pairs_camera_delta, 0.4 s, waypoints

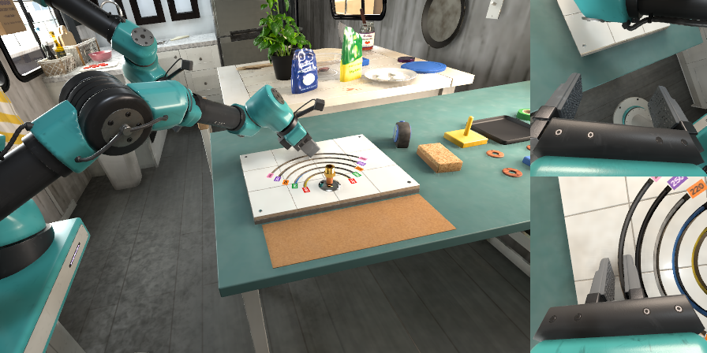R 133 -81 843, 68 54 49, 18 52 -83, 16. L -205 -156 788, 67 74 9, -36 44 -82, 94. Camera 1327, -10 -83 -54

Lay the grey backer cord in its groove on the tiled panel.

R: position x=-6 y=-23 z=-28 rotation rx=+0.1 ry=+0.0 rz=+0.0 grip=+40
